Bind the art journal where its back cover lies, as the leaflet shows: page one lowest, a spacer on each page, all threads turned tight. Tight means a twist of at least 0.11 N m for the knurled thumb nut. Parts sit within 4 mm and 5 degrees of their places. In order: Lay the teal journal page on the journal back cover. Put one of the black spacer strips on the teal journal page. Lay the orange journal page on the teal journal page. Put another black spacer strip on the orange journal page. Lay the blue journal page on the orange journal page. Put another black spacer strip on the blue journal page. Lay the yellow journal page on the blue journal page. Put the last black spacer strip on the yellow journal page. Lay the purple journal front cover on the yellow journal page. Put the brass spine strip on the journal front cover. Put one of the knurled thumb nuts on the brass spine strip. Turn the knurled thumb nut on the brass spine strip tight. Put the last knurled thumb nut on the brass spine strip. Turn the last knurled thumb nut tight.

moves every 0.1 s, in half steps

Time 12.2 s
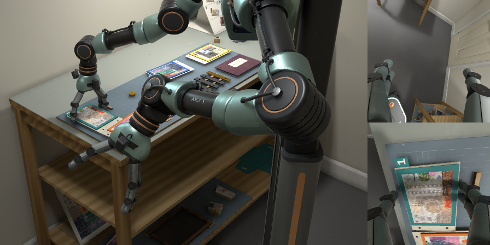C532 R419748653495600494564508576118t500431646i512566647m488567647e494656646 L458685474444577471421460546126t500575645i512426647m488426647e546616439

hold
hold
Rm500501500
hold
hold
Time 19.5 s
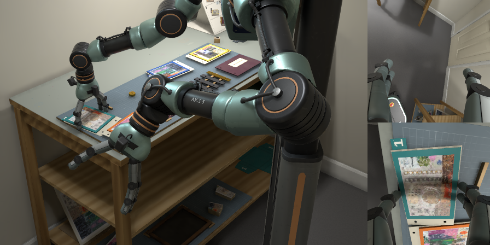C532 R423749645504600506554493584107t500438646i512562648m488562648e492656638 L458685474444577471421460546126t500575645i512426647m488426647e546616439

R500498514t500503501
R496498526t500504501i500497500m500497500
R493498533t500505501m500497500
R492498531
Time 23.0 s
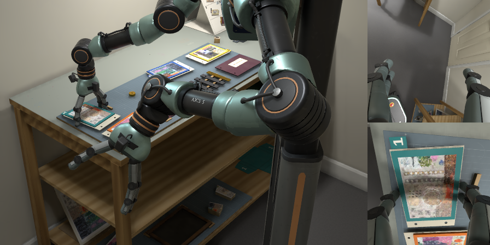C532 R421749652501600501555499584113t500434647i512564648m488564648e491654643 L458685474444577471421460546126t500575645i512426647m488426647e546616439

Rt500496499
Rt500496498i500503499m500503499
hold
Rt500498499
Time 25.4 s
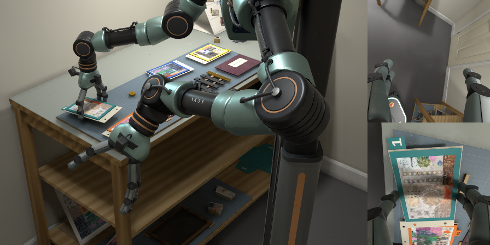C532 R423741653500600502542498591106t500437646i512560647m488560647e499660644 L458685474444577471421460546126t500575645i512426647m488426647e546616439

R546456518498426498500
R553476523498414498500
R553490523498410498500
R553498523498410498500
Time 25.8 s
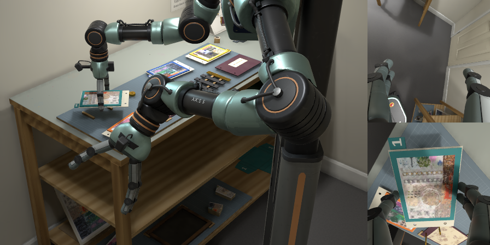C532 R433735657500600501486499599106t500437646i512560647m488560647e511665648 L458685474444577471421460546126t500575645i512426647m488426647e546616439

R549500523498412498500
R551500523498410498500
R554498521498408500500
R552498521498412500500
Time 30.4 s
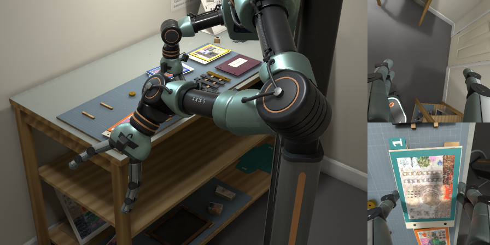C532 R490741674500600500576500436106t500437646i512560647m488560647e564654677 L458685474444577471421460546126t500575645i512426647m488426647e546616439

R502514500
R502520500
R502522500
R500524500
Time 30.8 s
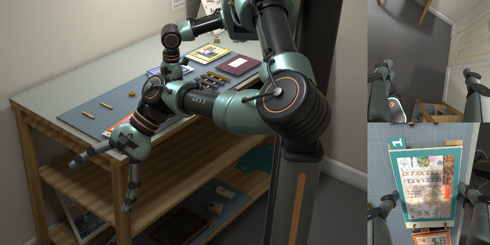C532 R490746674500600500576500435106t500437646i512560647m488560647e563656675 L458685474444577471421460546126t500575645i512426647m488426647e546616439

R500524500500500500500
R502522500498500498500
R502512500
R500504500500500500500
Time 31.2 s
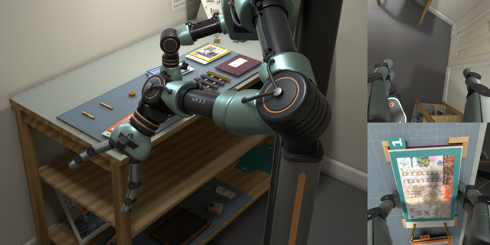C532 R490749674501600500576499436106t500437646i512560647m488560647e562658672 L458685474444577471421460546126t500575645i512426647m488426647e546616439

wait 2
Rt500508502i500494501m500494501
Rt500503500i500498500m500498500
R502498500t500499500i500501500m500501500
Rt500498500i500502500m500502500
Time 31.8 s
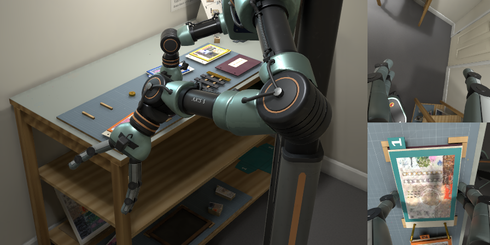C532 R490749674501600500576499435109t500435645i512561647m488561647e562658672 L458685474444577471421460546126t500575645i512426647m488426647e546616439

Rt500497500i500504500m500504500
R500500502t500496500i500504500m500504500
Rt500492500i500509500m500509500
Rt500494500
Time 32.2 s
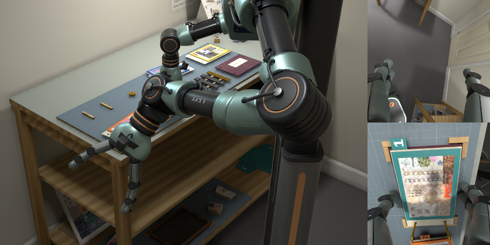C532 R490749674501600500576499435123t500428645i512569647m488569647e562658672 L458685474444577471421460546126t500575645i512426647m488426647e546616439

hold
Ri500502500m500502500
hold
R502498500
hold
R502494500
R502486502500504502500
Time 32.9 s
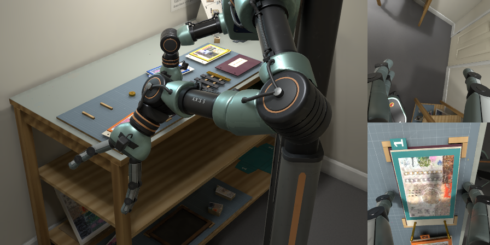C532 R490749674501600500576499435126t500426645i512572647m488572647e562658672 L458685474444577471421460546126t500575645i512426647m488426647e546616439

R507464507503516508500
R511444510506532517500
R518446513510552528500
R522460517512568534500
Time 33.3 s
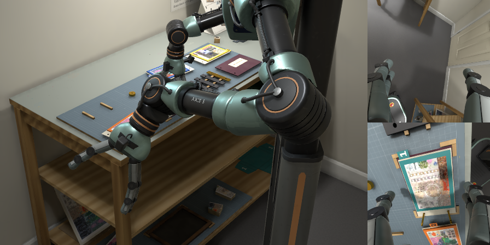C532 R492740676491599505561510421126t500426645i512572647m488572647e569650680 L458685474444577471421460546126t500575645i512426647m488426647e546616439

R524476519511580538500
R521488521511586540500
R523498521509590540500
R523500523505592539500
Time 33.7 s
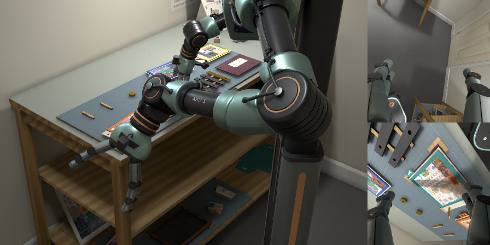C532 R496737681473593524503525403126t500426645i512572647m488572647e580644678 L459685474444577471421460546126t500575645i512426647m488426647e546616439

R525500526499596538500
R524500528491598539500
R526500530479596535500
R524500532467596532500
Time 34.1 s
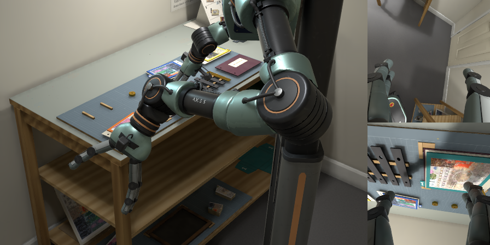C532 R501737686471588538436511424126t500426645i512572647m488572647e585644674 L459685474444577471421460546126t500575645i512426647m488426647e546616439

R522500533458594529500
R522500533446588525500
R522500533436582522500
R520500529431572515500
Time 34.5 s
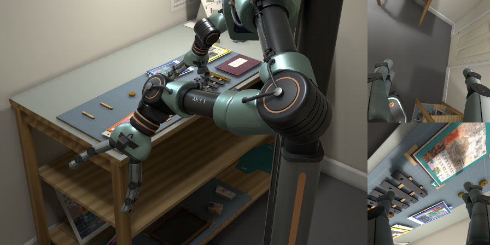C532 R505737692474593526406482470126t500426645i512572647m488572647e579630692 L459685474444577471421460546126t500575645i512426647m488426647e546616439

R519498525434564511500
R512496518451542505500
R507496509469524502500
R503498505480514501500
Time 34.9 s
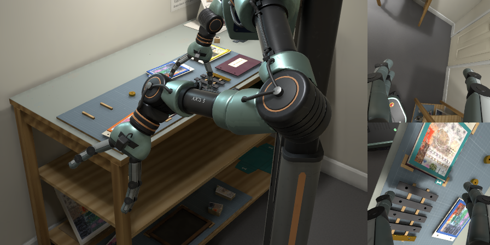C532 R508737696472596497405473518126t500426645i512572647m488572647e568615705 L458685474444577471421460546126t500575645i512426647m488426647e546616439

R505498505482512502500
R505498505480512501500
R505498507480514499500
R505500507480514499500
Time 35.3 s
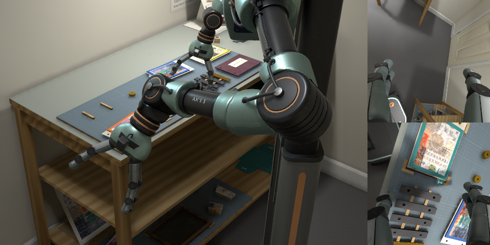C532 R509737697471595487408476531126t500426645i512572647m488572647e566613706 L459685474444577471421460546126t500575645i512426647m488426647e546616439

R505500505482514502500
R505500505480514501500
R507502507476516499500
R505502507472516500500
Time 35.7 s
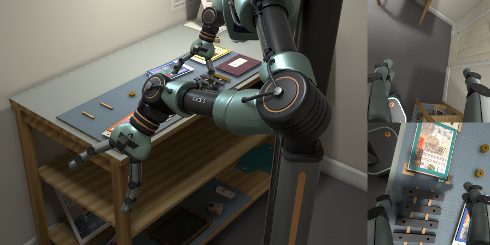C532 R510737698469592476412482543126t500426645i512572647m488572647e566614706 L458685474444577471421460546126t500575645i512426647m488426647e546616439

R505502507470516500500
R505504507468518500500
R503506506472516500500
R503508505480510499500
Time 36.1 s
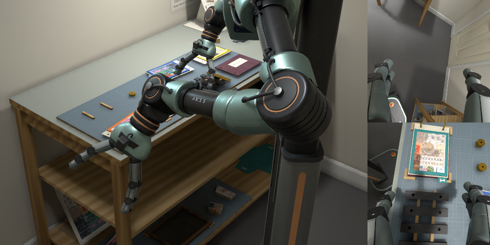C532 R511738699465586461417492556126t500426645i512572647m488572647e569621702 L459685474444577471421460546126t500575645i512426647m488426647e546616439

R502506500490506499500
R502502498496502499500
hold
hold
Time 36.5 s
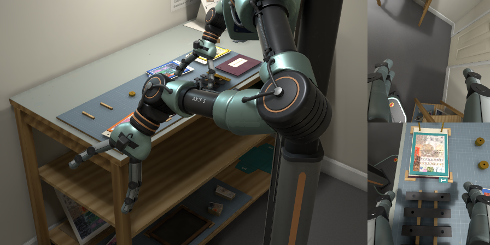C532 R511739699465584458419495558126t500426645i512572647m488572647e569624701 L459685474444577471421460546126t500575645i512426647m488426647e546616439

R500514498
R500530498500502500500
R500540498
R502538498
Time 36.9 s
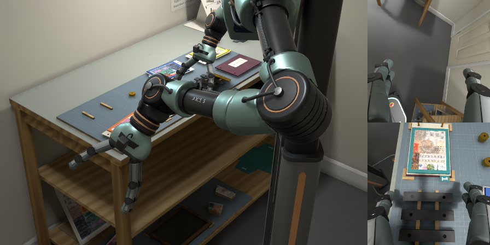C532 R511744699464583458419495559126t500426645i512572647m488572647e570631697 L459685474444577471421460546126t500575645i512426647m488426647e546616439

R502530498
R500520498
R500510500
hold
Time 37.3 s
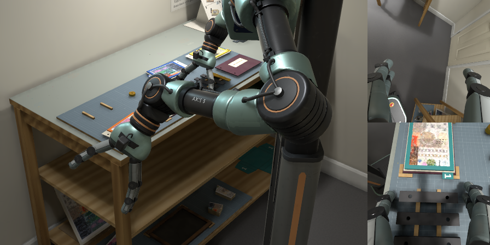C532 R511749699464583458419495559126t500426645i512572647m488572647e569637693 L459685474444577471421460546126t500575645i512426647m488426647e546616439

hold
Rt500505500i500496500m500496500
Rt500513500i500488500m500488500
Ri500488500m500488500
Rt500512501i500489500m500489500
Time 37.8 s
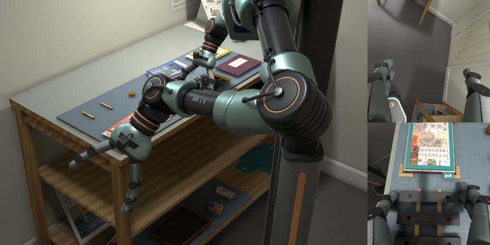C532 R511749699465584458419495559111t500435645i512562647m488563647e569637693 L459685474444577471421460546126t500575645i512426647m488426647e546616439

Rt500508501i500489500m500488500
Rt500500501i500501500m500499500
Rt500502502i500499500m500496501
Rt500507503i500498501m500493502
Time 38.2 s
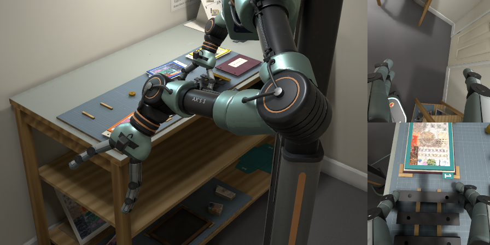C532 R511749699465584458419495559106t500436646i512557647m488561646e568637693 L459685474444577471421460546126t500575645i512426647m488426647e546616439

Rt500509503i500494501m500491502
R500492500t500510501i500491500m500487501
R498482498t500512501
R489460488i500495500m500486501
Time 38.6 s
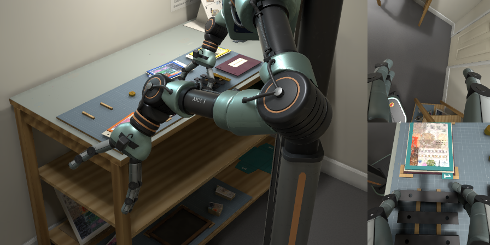C532 R511747699465584458419495559100t500438647i512549647m488561646e569635695 L459685474444577471421460546126t500575645i512426647m488426647e546616439

R479446475t500513500i500496500m500484501
R460448450t500512500m500483501
R445464430500500500500
R433480416
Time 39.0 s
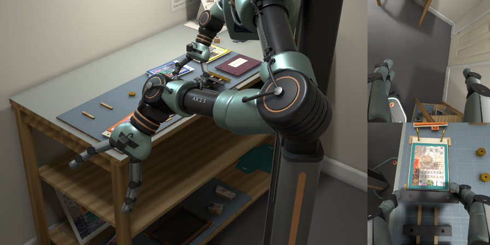C532 R503738690465584459419495559097t500440646i512546647m488562646e569625700 L459685474444577470421460546126t500575645i512426647m488426647e546616439

R429492414
R427498411
R431500416
R438500425
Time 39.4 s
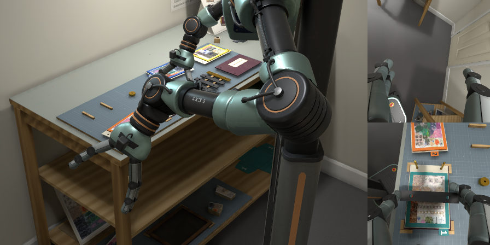C532 R488737672465584458419495559097t500440645i512545647m488562646e569636693 L458685474444577471421460546126t500575645i512426647m488426647e546616439

R450500439
R469500461
R485502480
Rt500510501m500482502
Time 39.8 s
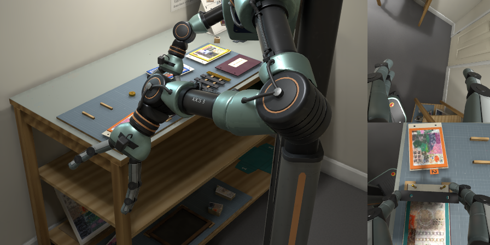C532 R480738663465584459419495559097t500440645i512545647m488562646e568645686 L458685474444577471421460546126t500575645i512426647m488426647e546616439

R500500498
hold
hold
R495500491
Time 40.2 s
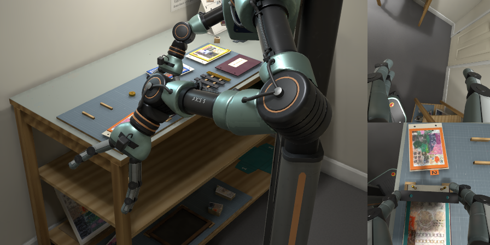C532 R480738663465584458419495559097t500439645i512545647m488562646e568646686 L459685474444577471421460546126t500575645i512426647m488426647e546616439

R488502482500498500500
R485502480
R488502482500498500500
R493504489
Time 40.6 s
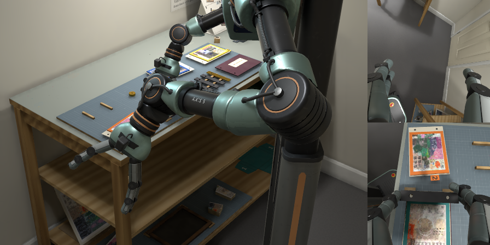C532 R478738659465584458418495558097t500439645i512545647m488562646e566649682 L458685474444577471421460546126t500575645i512426647m488426647e546616439

R499506496
R502508500
R502508502
R502506500
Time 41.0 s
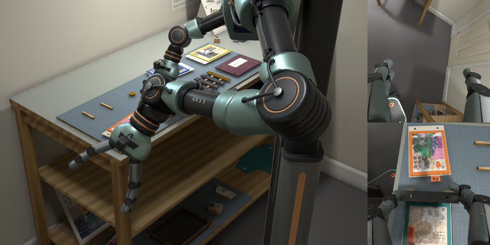C532 R477740659465584458418495558097t500439645i512545647m488562646e566651681 L458685474444577471421460546126t500575645i512426647m488426647e546616439

R500506500
R502512500
R502518500
R502520498
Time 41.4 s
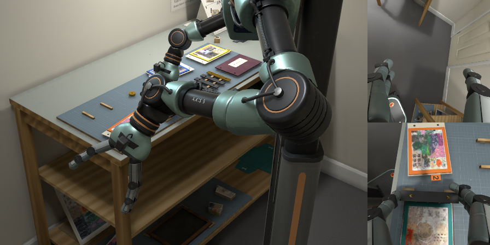C532 R477743659465584458418495558097t500439645i512545647m488562646e565652679 L458685474444577471421460546126t500575645i512426647m488426647e546616439

R500520500
R500520500
R502518500
R502512500
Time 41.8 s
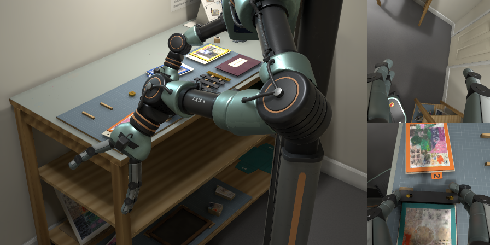C532 R477747659465584458418495557097t500439645i512545647m488562646e564655676 L458685474444577471421460546126t500575645i512426647m488426647e546616439

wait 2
Rm500481502
Rt500508501m500486502
Rt500503501m500495501
Rt500499500i500501500m500501500
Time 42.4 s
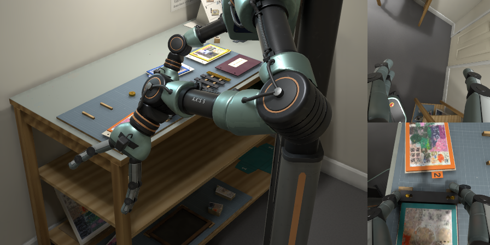C532 R477748659465584458418495558098t500438645i512545647m488562646e564655675 L458685474444577471421460546126t500575645i512426647m488426647e546616439

Rt500498500i500503500m500502500
Rt500497500i500504500m500504500
Rt500496500i500505500m500504500
Rt500491500i500520500m500510501
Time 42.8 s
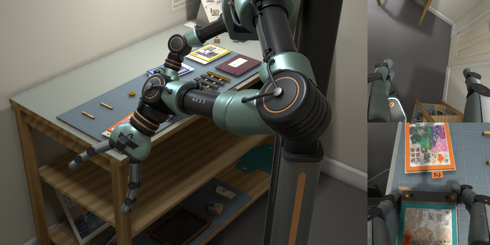C532 R477748659465584458418495558107t500434645i512550647m488567646e564655676 L458685474444577471421460546126t500575645i512426647m488426647e546616439

Rt500493501i500519500m500509501
Rt500494500i500518499m500505501
Ri500510498m500499500
Ri500505499
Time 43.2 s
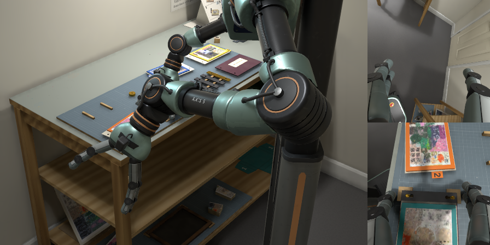C532 R477748659465584458418495558126t500427646i512570647m488574647e564655676 L458685474444577471421460546126t500575645i512426647m488426647e546616439

hold
R502496500
R502494500
R500488502
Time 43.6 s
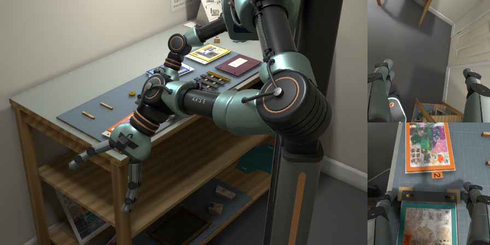C532 R477747659465584458418495558126t500427645i512572647m488572646e564655676 L458685474444577471421460546126t500575645i512426647m488426647e546616439

R500466502502498500500
R500438500506496501500
R499420494519486507500
R496422485535474513500
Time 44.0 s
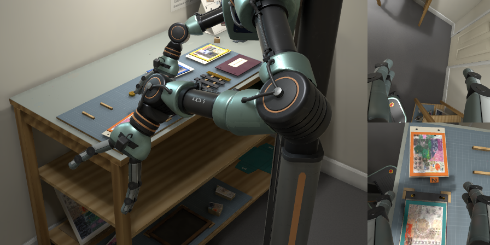C532 R477735658465587464415487551126t500427645i512572647m488572646e567649682 L458685474444577471421460546126t500575645i512426647m488426647e546616439

R493440479550460517500
R489468476562452521500
R485486474570440522500
R483494474572432522500
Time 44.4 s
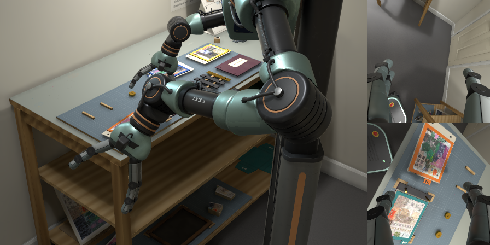C532 R474729654461592490408462505126t500427645i512572647m488572646e572653674 L458685474444577471421460546126t500575645i512426647m488426647e546616439

R482498471570426518500
R484500472567422513500
R482500471563416511500
R481500473558412506500
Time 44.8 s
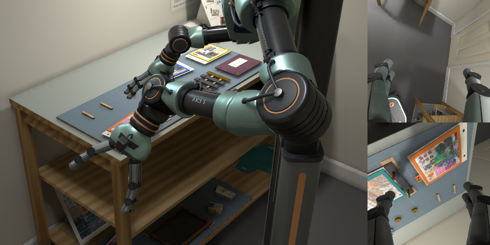C532 R470728648453588507428466440126t500427645i512572647m488572646e575661650 L459685474444577471421460546126t500575645i512426647m488426647e546616439

R479500473552408501500
R479500473547408494500
R477500473542406490500
R477500473537404483500
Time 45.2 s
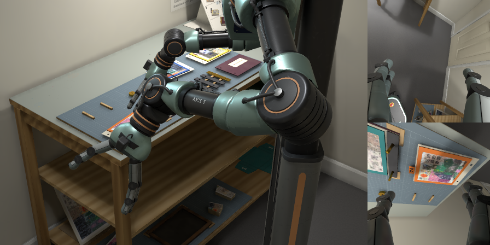C532 R465729643453588505481495402126t500427645i512572647m488572646e572664641 L459685474444577471421460546126t500575645i512426647m488426647e546616439

R475498474532402476500
R477498475528404470500
R477502475525406465500
R477508475522408459500
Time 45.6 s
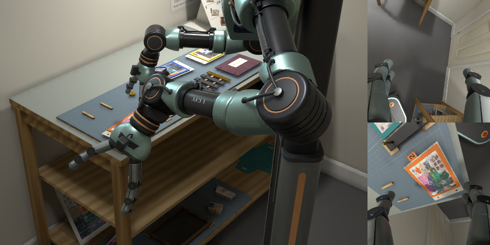C532 R461729637474596498547511413126t500427645i512572647m488572646e558669638 L458685474444577471421460546126t500575645i512426647m488426647e546616439

R479524477516416458500
R482544481512428459500
R489544488508452473500
R493532493504472484500
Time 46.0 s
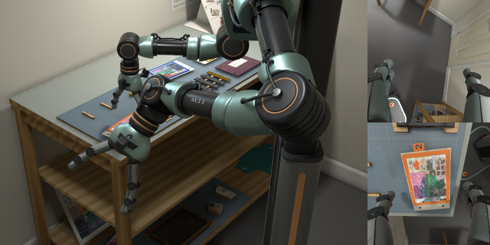C532 R458737633499600499582500442126t500427645i512572647m488572646e538671633 L458685474444577471421460546126t500575645i512426647m488426647e546616439

R502514498501488494500
R504504501500496498500
hold
hold
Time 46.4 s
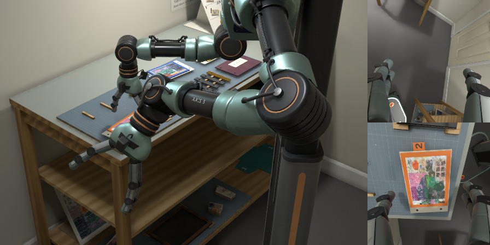C532 R458738633501600499583499445126t500427645i512572647m488572646e536671632 L459685474444577471421460546126t500575645i512426647m488426647e546616439

hold
hold
R501500504
R501500504
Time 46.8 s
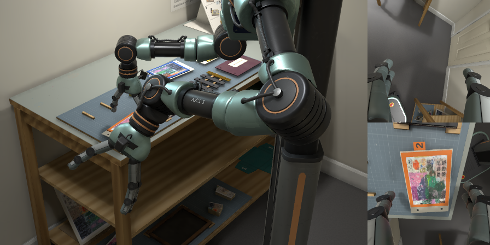C532 R458739633501600499583499445126t500427645i512572647m488572646e536671632 L458685474444577471421460546126t500575645i512426647m488426647e546616439

hold
R502498502
hold
hold
R502518502
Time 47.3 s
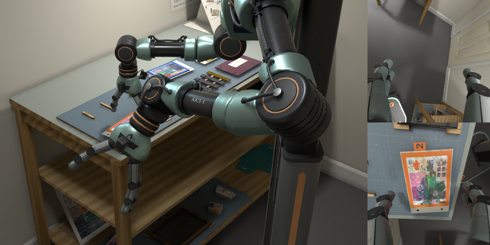C532 R458739633501600499583499445126t500427645i512572647m488572646e536671632 L458685474444577471421460546126t500575645i512426647m488426647e546616439

R502538502
R502548502
R502542502
R502530502
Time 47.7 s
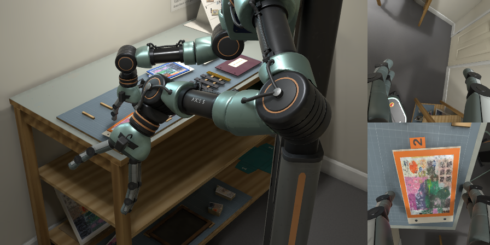C532 R458748633501600499583499445126t500427645i512572647m488572646e535671632 L458685474444577471421460546126t500575645i512426647m488426647e546616439

R502520502
hold
hold
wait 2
R504500501t500505500i500496500m500495500
